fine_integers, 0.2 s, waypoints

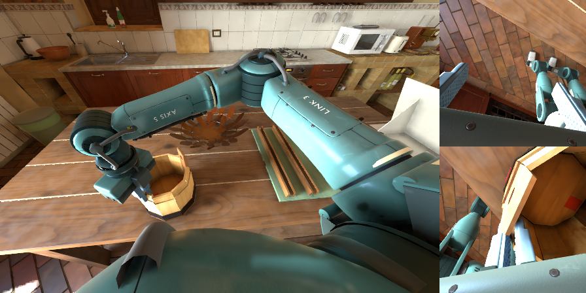R 351 89 145, -1 0 -100, 77 -64 0, 8. L 341 430 379, 0 1 -100, 1 -100 -1, 110. Base. Head -21 45. Camera 105 -29 509, 66 -26 -70, -36 -93 0
35055,8853,14542,28439,13336,-160,792,34088,42966,37850,-31360,-130,19,11000,0,0,0,-3671,7801

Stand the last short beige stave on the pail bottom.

34961,8889,13629,28443,13325,-154,2,34086,42969,37852,-31360,-130,19,11000,-4,-2,1,-3654,7800
